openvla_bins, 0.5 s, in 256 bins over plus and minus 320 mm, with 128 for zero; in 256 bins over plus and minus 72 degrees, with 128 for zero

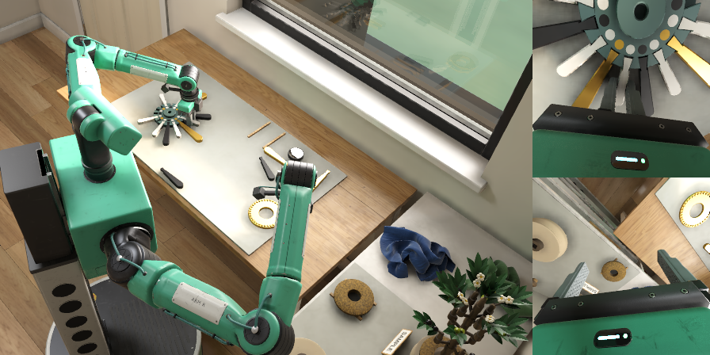R 64 133 1492, -5 65 76, -17 -75 63, 110. L -287 -217 2173, -5 65 76, 36 -70 62, 15. Base. Camera 2317, 6 -66 -75

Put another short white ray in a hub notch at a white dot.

128 128 128 128 128 128 255 128 129 129 128 128 128 21 128 128 128
